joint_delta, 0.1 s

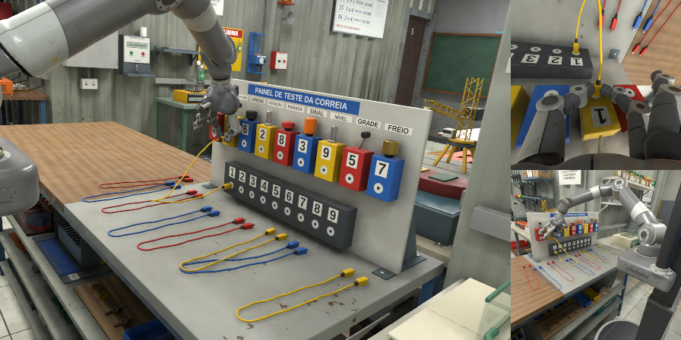R joints 22 51 55 83 -58 51 -71, 765 196 218, 33 25 -91, -15 97 21, 7, tips 0 -14 174, 30 100 175, 0 16 177, -30 101 174. Torso joints 838. Base. Camera -18 -828 467, 65 71 -27, 75 -65 9

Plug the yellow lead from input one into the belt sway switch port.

R496497495500498496516493t500506497i500500500m500489496r500499501 B500500500
